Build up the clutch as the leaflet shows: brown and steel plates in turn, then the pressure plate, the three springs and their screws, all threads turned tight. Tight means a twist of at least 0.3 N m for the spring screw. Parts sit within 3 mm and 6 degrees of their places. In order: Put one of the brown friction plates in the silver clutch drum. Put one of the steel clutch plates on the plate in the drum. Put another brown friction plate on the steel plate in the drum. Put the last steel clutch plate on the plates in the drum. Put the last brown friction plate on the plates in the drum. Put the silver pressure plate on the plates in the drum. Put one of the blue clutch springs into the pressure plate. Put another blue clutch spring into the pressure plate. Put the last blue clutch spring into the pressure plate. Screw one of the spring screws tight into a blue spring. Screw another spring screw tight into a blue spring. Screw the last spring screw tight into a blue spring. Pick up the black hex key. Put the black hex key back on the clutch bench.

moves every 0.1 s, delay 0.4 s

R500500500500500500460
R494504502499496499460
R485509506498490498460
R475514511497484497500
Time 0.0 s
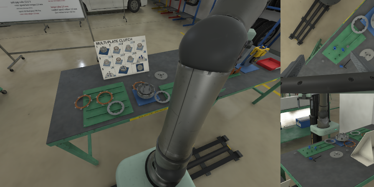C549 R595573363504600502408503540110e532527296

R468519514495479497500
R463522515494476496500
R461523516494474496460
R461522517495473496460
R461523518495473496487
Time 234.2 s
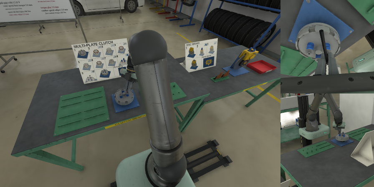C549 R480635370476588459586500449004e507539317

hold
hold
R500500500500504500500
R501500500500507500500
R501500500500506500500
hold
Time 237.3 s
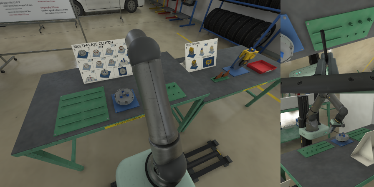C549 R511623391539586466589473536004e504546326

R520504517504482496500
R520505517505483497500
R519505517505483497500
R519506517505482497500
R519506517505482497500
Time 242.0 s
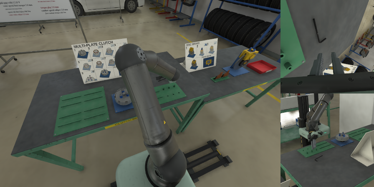C549 R557639420512562577466429562019e494552328

R500497499e502497497
R500500500
hold
hold
hold
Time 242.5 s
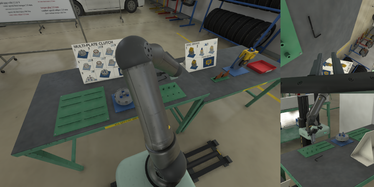C549 R556630416512562577466429562019e498542317

hold
hold
hold
hold
hold
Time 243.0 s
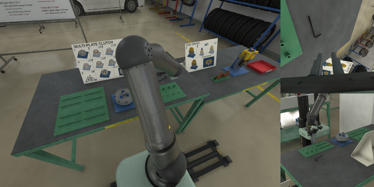C549 R556630416512562577466429562019e498542317

hold
hold
hold
hold
hold
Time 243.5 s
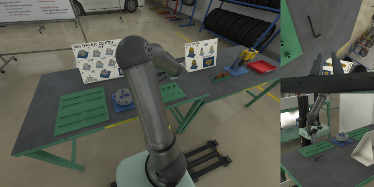C549 R556630416512562577466429562019e498542317

done
